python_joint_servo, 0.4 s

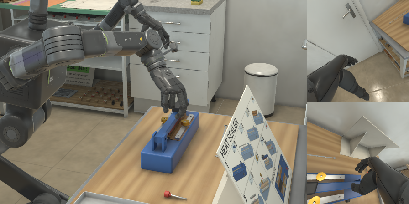R joints 132 35 -117 103 77 -86 101, 560 -207 172, -2 -3 -100, 80 -60 0, 40, tips 15 19 124, 23 74 125, 7 74 125, -10 40 66, -21 39 59. L joints 16 69 35 125 76 -102 21, 386 428 195, 0 0 -100, -100 0 0, 96, tips 15 12 123, 21 -106 124, 4 -106 125, -13 -107 122, -28 -104 102. Torso joints 173. Base. Camera 736 -1506 753, -16 91 -39, 98 17 -1
right.servo_j([2.305, 0.616, -2.039, 1.796, 1.345, -1.493, 1.760])
right.gripper.move(0.040)
right.move_thumb(0.015, 0.019, 0.124)
right.move_index(0.023, 0.074, 0.125)
right.move_middle(0.007, 0.074, 0.125)
right.move_ring(-0.010, 0.040, 0.066)
right.move_little(-0.021, 0.039, 0.059)
left.servo_j([0.271, 1.196, 0.614, 2.177, 1.323, -1.773, 0.373])
left.gripper.move(0.096)
left.move_thumb(0.015, 0.012, 0.123)
left.move_index(0.021, -0.106, 0.124)
left.move_middle(0.004, -0.106, 0.125)
left.move_ring(-0.013, -0.107, 0.122)
left.move_little(-0.028, -0.104, 0.102)
torso.move(0.173)
base.move(0.000, 0.000, 0.000)

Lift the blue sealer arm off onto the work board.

right.servo_j([2.241, 0.557, -1.955, 1.855, 1.285, -1.288, 1.544])
right.move_thumb(0.015, 0.020, 0.124)
right.move_index(0.024, 0.074, 0.125)
right.move_middle(0.007, 0.075, 0.125)
right.move_little(-0.021, 0.039, 0.060)
left.servo_j([0.271, 1.196, 0.613, 2.178, 1.323, -1.772, 0.374])
